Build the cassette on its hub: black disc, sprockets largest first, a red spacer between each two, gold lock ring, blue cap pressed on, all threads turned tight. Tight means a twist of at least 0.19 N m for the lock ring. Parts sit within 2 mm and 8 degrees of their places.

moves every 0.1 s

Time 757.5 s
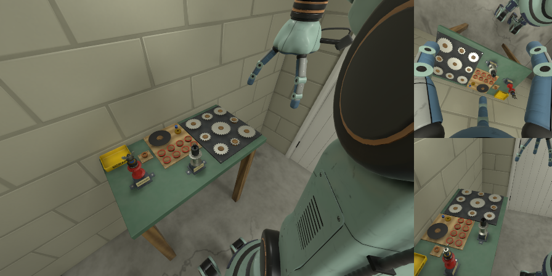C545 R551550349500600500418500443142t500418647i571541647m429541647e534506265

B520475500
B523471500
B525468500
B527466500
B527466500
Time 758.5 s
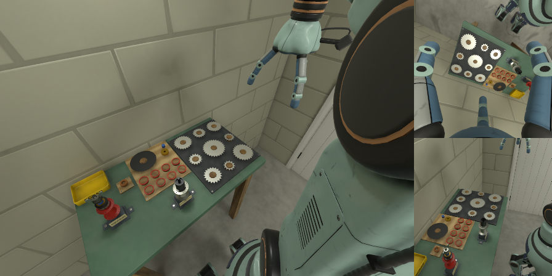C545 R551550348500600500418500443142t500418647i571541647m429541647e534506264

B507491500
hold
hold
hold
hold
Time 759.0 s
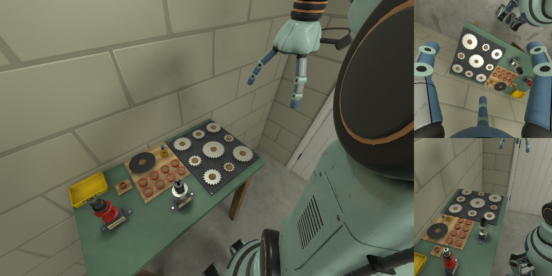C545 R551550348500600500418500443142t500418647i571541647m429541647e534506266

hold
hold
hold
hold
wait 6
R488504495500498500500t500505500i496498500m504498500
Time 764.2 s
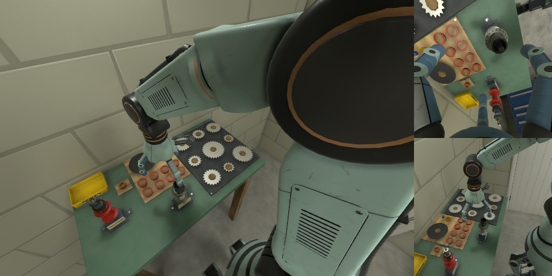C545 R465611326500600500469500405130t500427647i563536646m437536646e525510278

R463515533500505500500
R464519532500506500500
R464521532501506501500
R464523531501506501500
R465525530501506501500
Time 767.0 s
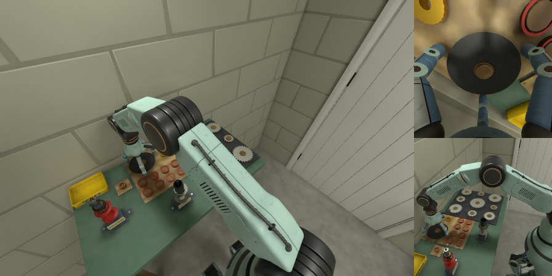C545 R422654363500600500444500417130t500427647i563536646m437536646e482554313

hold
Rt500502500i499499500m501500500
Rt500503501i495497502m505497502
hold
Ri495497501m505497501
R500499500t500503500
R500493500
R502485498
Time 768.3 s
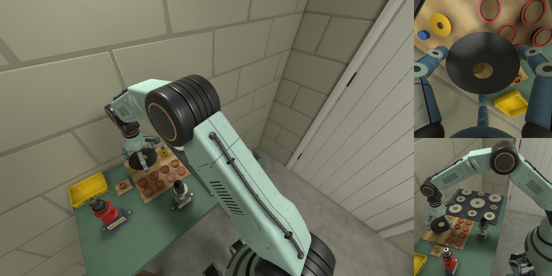C545 R431637356500600500447500415120t500432647i559534647m441534647e491537305

R529466475500498499500
R530468474499497499500
R532468473499497499500
R533470473500497499500
R534471472500497499500
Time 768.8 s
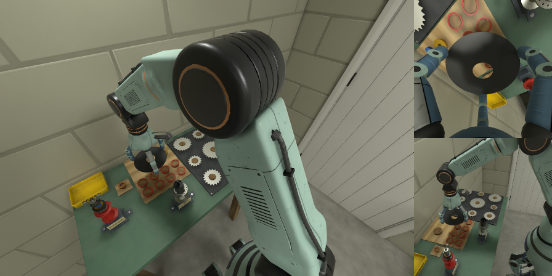C545 R448619341500600501452501412120t500432647i559534647m441534647e508519291

R534475471499498499500
R535477471499498499500
R536482470499497499500
R537489469499497499500
R534503472500498500500
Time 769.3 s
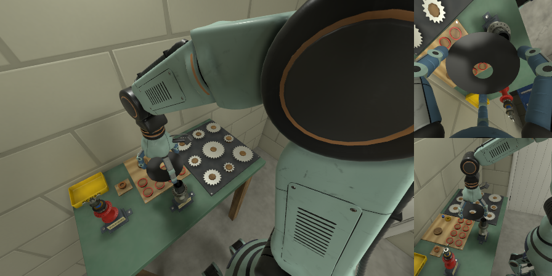C545 R467608324500600500456500410120t500432647i559534647m441534647e528508275

R527516477500498500500
R517523486499498499500
R508526493499498499500
R502522498
R500515500
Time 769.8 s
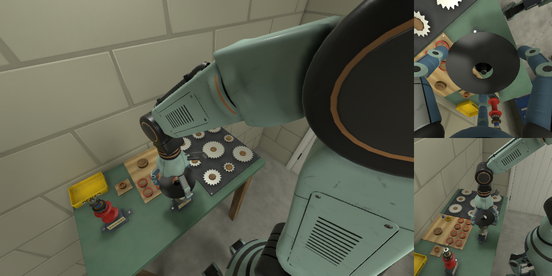C545 R476620317500600500459500409120t500432647i559534647m441534647e531508272

R500507500
hold
R500500500
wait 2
R500501499
R501503499500500501500
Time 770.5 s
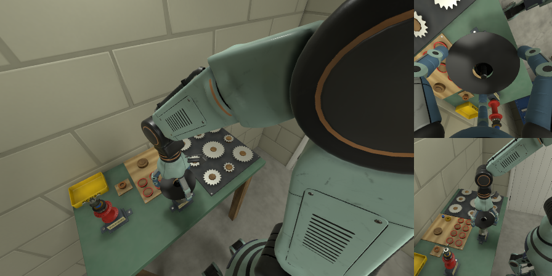C545 R476622317500600500459500409120t500432647i559534647m441534647e530508273

R500504499
R500503500
R500504500
R500506500
R500509500
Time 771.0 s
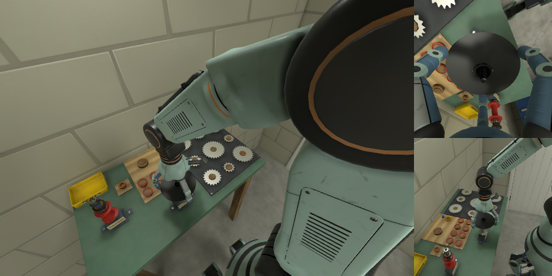C545 R476624317500600500459500409120t500432647i559534647m441534647e529508274

R500510500
R500511500
R500511500
R501510500
R500508500
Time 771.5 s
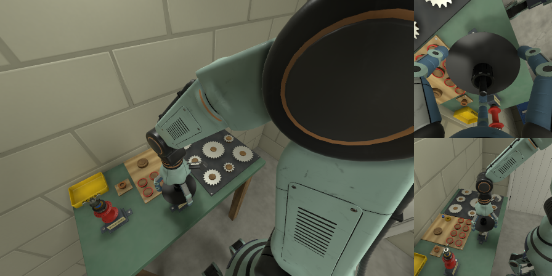C545 R476630317500600500459500409120t500432647i559534647m441534647e526509277

R500506500
R500504500
R500502500
hold
hold
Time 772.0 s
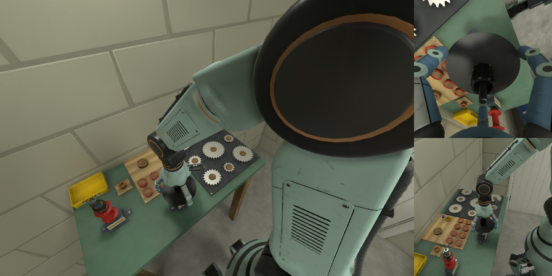C545 R476632317499600500459500409120t500432647i559534647m441534647e525510278

R500500500500499500500i497498501m503498501
R500499500t500501500i499499500m501499500
R500496500t500499500i501501500m499501500
R500492500t500497500i503502500m497502500
R500487500500501500500t500496500
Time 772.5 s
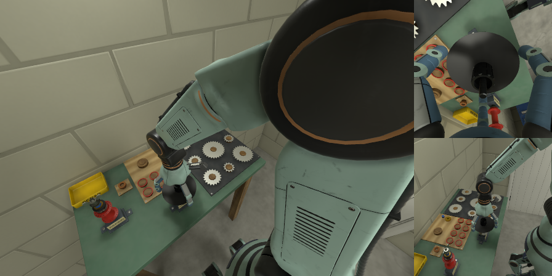C545 R476629317499600500460500408125t500430647i561535647m439535647e526509277

R500484500
R500490500i501501500
hold
hold
Rm499500500
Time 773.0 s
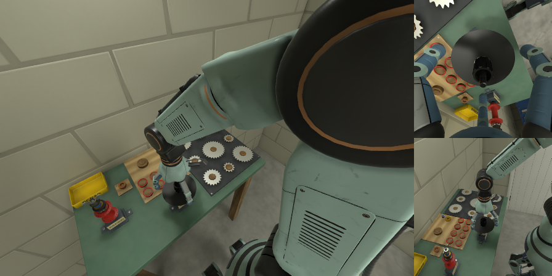C545 R476626317500600500459500409129t500427647i563536647m437536647e528508275

R501499502t500504500i497498500m503499500
R505496510t500510501i490494502m510494502
R511495520t500503500i497499500m503499500
R516499532501499500500t500510501i487493501m513493501
R519504539t500497500i502501499m498501499
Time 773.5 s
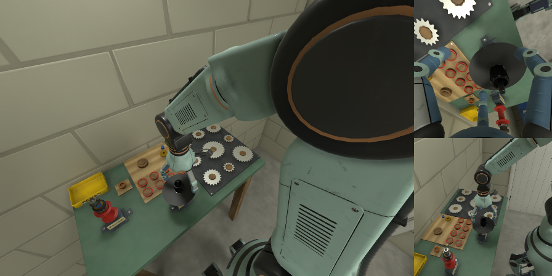C545 R481625327499600500460500408108t500437647i553531648m447531648e528509276

R522508543t500507501i490494501m511494501
R523510544500499499500t500494499i507504499m493504499
R522511544t500496499
R521512543
R522514543
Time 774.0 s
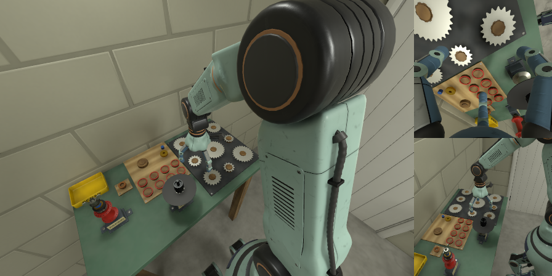C545 R493631351500600499461499408120t500432647i559534647m441534647e524513289

R522515542501499499500
R521516542
R521517542
R520518539501499500500
R518519536
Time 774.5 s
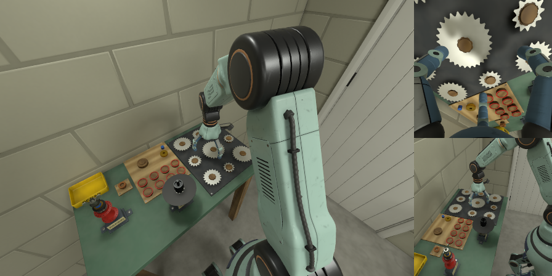C545 R505640374500600499463499407121t500432647i559534647m441534647e523522307

R514519530
R511519522
R507517514501500499500
R503514507
R501508502
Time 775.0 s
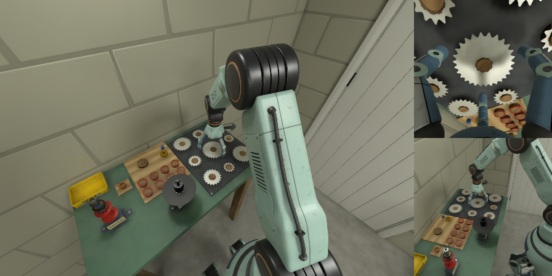C545 R510649383501600500463500407121t500432647i559534647m441534647e523530318

hold
R500500500
hold
hold
R499503499
R499507499
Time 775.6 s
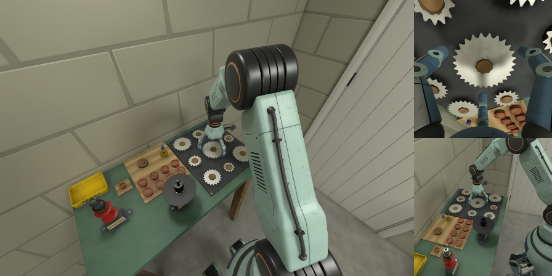C545 R510650382501600500463501407121t500432647i559534647m441534647e523531318

R500510499
R500510500
R500507500
R500504500
R500502500
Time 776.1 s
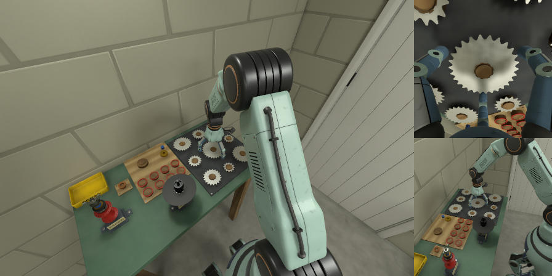C545 R509654382501600500463501407121t500432647i559534647m441534647e523532320

R500501500
hold
hold
Rt500504500i498499500m502499500
hold
hold
Rt500502500i498499500m502499500
Rt500502500m502499500
Ri498499500m502499500
Rt500502500m502499500
Rt500502500i499498500
Rm501498500
Rt500503500i498498500
Rm502498500
Ri497499500
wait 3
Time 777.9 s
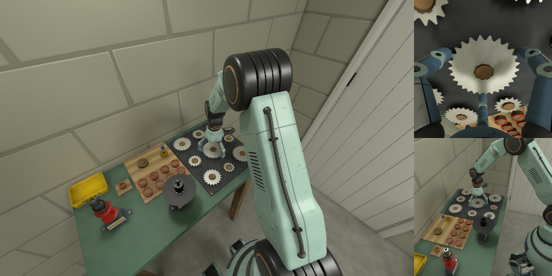C545 R509654382501600500463501407114t500437646i557533646m443533647e523533320

hold
R500499500
R500493500
R499485498
R496477492500499501500
R493471486
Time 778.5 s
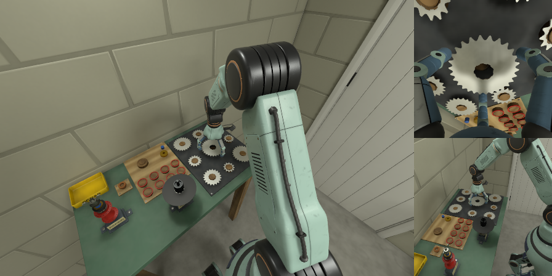C545 R508647380500600501463500407114t500437646i557533646m443533647e523529316

R490466479500500501500
R487464473
R485463469499500501500
R484465468499500502500
R483465467
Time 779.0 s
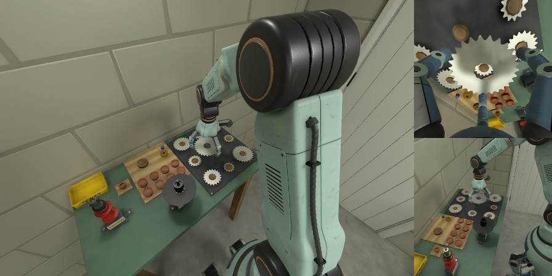C545 R500627364498600501463500407114t500437646i557533646m443533647e525517298

R483467466499500501500
R482469465499500502500
R481470463
R481472463499500501500
R481474462498500502500
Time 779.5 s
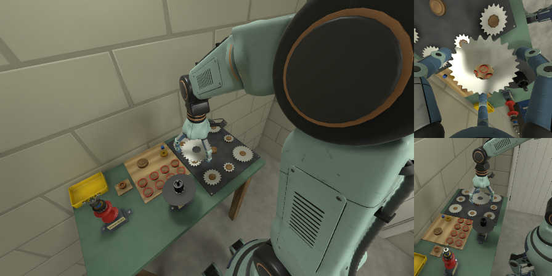C545 R490611344495600501463499407114t500437646i557533646m443533647e530509279

R480477460
R479481458499500502500
R478491458
R479502458499500501500
R483517467499500502500
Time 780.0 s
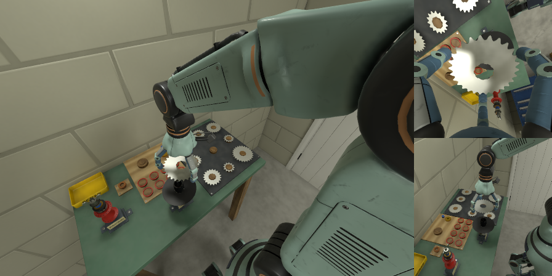C545 R479606322493600500463498407114t500437646i557533646m443533646e537506267

R488528477
R493531487
R497529494499500501500
R499521499
R500513500
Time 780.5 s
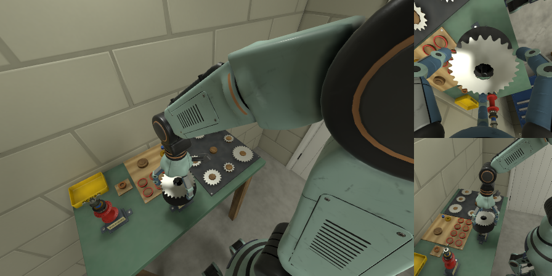C545 R476621317491600499463496407114t500437646i557533646m443533646e534507270

R500507500
R500502500
hold
hold
R500501500
R500502500
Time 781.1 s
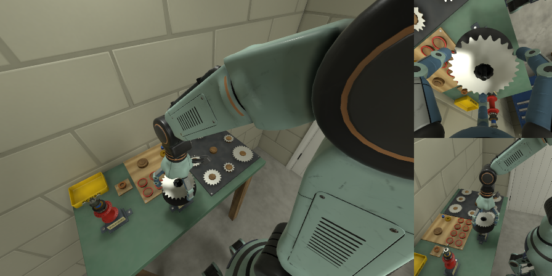C545 R476622317491600499463496407114t500437646i557533646m443533646e533507271

R500502500
R500501500
hold
R499500500
R498500500
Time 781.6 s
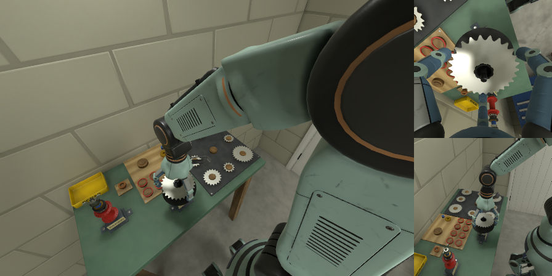C545 R476623317491600499463496407114t500437646i557533646m443533646e532507272

hold
R499500499500500497500
R499500499501500495500
R499501500501500493500
R499502500501500494500
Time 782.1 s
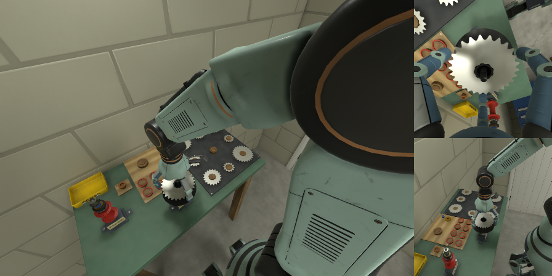C545 R476623317499600500463500407114t500436646i557533646m443532646e530508273

R499501500501500496500
hold
hold
R500502500
R500505500
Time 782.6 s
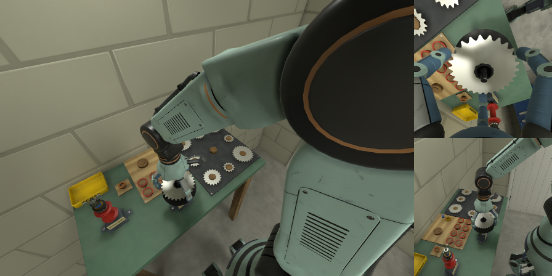C545 R476624317502600501463502407114t500436646i557533646m443532646e529508274

R501508500
R501510500
R500509500
R500508500
R500506500
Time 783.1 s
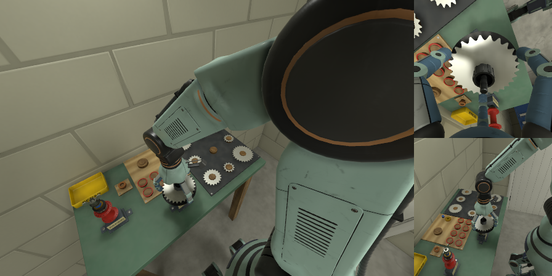C545 R476629317502600501463502407114t500437646i557533646m443533646e526509276

R500504500
hold
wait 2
R500500500t500500501i499499500m501500500
R500500500500499500500t500501500i500500501m500500501
R500496500t500498500i502501500m498501500
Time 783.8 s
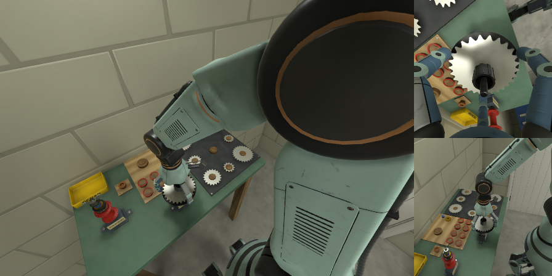C545 R476630317502600501463502407115t500436647i557533646m442533646e526509277

R500491500500501500500t500496500i503502500m497502500
R500487499t500495500m498501500
R500485499i501501500
R500490500
Rt500499500
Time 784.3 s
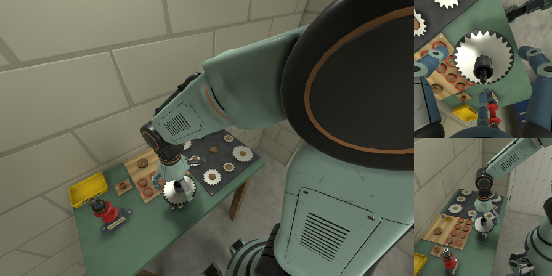C545 R476624317501600501462502407121t500432647i560535647m440534647e529508274

hold
hold
R491493502500499500500t500507500i495497500m505497500
R480487504t500512500i490494500m510494500
R467491507500498500500t500511500i490494500m510494500
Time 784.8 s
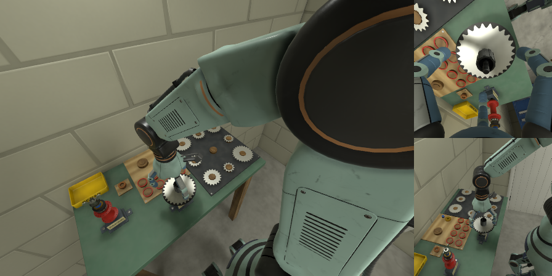C545 R471621318502600501463502407111t500437647i555532647m445532647e527509275

R458500509500498501500t500507500i490494500m510494500
R455510509499498501500t500504500i490494500m510494500
R456517509499498500500t500504500i490494500m510494500
R459526509500498501500t500505500i490494497m510494497
R465533507500497501500t500507500i490494493m511494492
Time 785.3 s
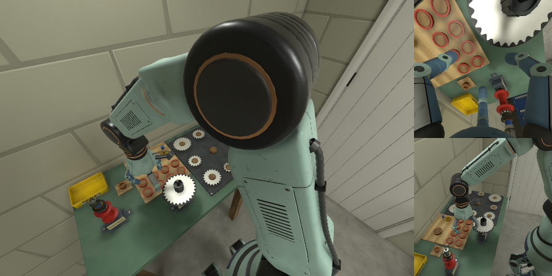C545 R448627323502600500467501406081t500447647i540523646m460523646e509517286

R474537505t500508500i489493489m510494489
R482539504500498501500t500511495i495497494m505498494
R489536503t500512491i496498494m504498494
R494532501501498501500t500512489i497499496m503499496
R498524500t500510493i497498498m504498498
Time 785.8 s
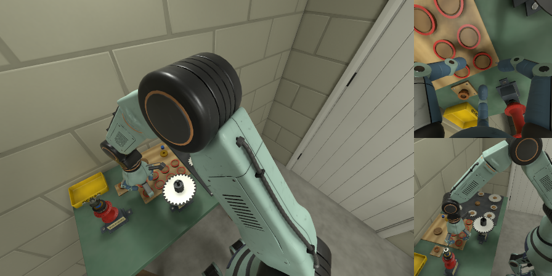C545 R439647325501600500471501404052t500464638i529517635m471516634e495527293

R499517500t500512498i488492494m512493494
R500509500t500499501i500500499m500500499
Rt500499497i501501499m498501499
Rt500496497i506503501m494503501
hold
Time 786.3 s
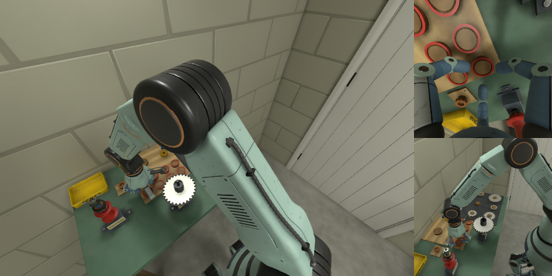C545 R439652325501600501471501404045t500469634i526515632m474515632e493529294

Rt500499499
hold
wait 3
R500504501
R500508502
R499509502
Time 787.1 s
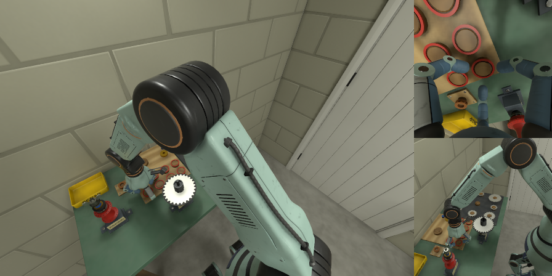C545 R439653325501600501471501404048t500468633i528515632m472516632e492530295

R500509501
R500507500
R500505500
hold
hold
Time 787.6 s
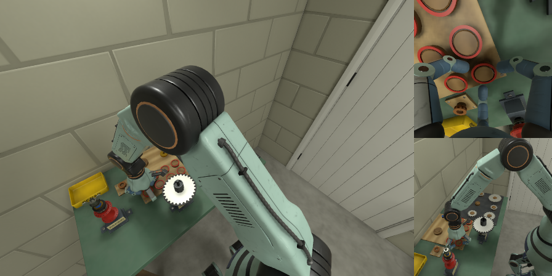C545 R439657325501600501471501404048t500468633i528515632m472516632e491532296

hold
Rt500505500i496498500m504498500
hold
Ri496498500m504498500
Rt500506499i496498500m504498500
Ri496498500m504498500
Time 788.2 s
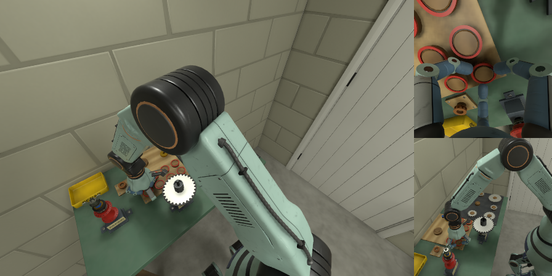C545 R439657325501600501471501404036t500475632i523513632m477513632e491532296

Rt500502499i497499499m502499499
Rt500502499i496498498m504498498
hold
R500497500t500503499i495497498m505497498
R500491500t500504498i494496497m506497497
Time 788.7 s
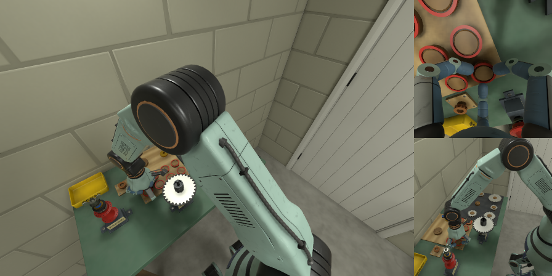C545 R439655325501600501471501404035t500475633i522513632m477513632e491531296

R502482499
R505473498t500505497i493496496m507496496
R510467497t500506497i492495496m508496496
R516461497499499500500i492494495m509496495
R522459496t500507496i491494495m510495495
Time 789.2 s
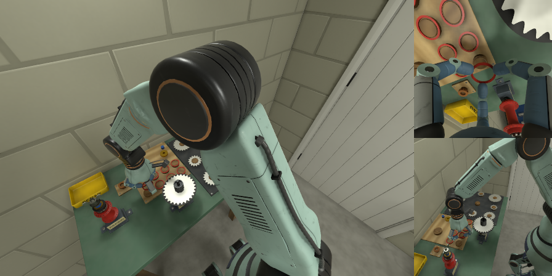C545 R444638324500600500472500404035t500475633i522513632m477512632e500523291

R526459495m511495495
R529460494t500508496i490493494m511495494
R531463493t500509495m512494493
R533466492i489492493m513494493
R536469492500499499500
